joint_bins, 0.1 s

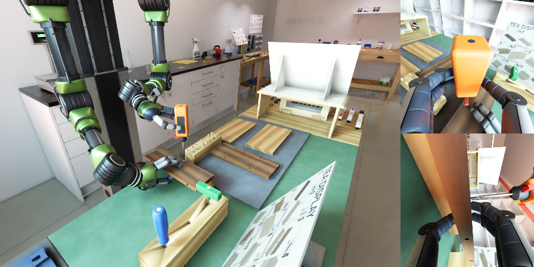R joints 14 -5 80 50 -75 -97, 477 -95 68, 35 93 -4, 0 4 100, 8, tips 0 -13 144, 12 13 145, -12 12 145. L joints -61 -4 108 -58 -55 166, 466 -54 224, 81 43 -40, 48 -88 2, 35, tips 0 26 144, 12 -27 146, -12 -25 146. Torso joints 727. Base. Camera 932 -539 534, -55 70 -46, 79 61 -1

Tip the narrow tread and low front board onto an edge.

128 128 128 128 128 128 0 128 128 128 128 128 128 128 128 128 128 128 128 128 128 128 42 128 128 128 128 128 128 128 128 128 128 128 128 128
